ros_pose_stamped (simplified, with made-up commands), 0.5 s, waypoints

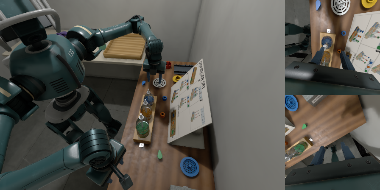R 500 -238 1105, 0 1 -100, -8 -100 -1, 52. L 441 252 1060, 0 0 -100, 98 17 0, 52. Base. Camera 661 -300 1624, -31 57 -76, 90 43 -5
right_pose: {position: {x: 0.4997, y: -0.2383, z: 1.1049}, orientation: {x: -0.999, y: 0.039, z: -0.001, w: 0.004}}
right_gripper: {position: 0.0523}
left_pose: {position: {x: 0.4409, y: 0.2522, z: 1.0603}, orientation: {x: -0.643, y: -0.766, z: 0.000, w: 0.003}}
left_gripper: {position: 0.0519}
base: {forward: 0.0000, left: 0.0000, turn_left: 0.000}

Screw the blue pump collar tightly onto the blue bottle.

right_pose: {position: {x: 0.4997, y: -0.2382, z: 1.1044}, orientation: {x: -0.999, y: 0.039, z: -0.001, w: 0.004}}
left_pose: {position: {x: 0.4818, y: 0.2977, z: 1.0027}, orientation: {x: -0.200, y: -0.980, z: -0.001, w: 0.002}}
base: {forward: 0.0001, left: 0.0003, turn_left: 0.000}
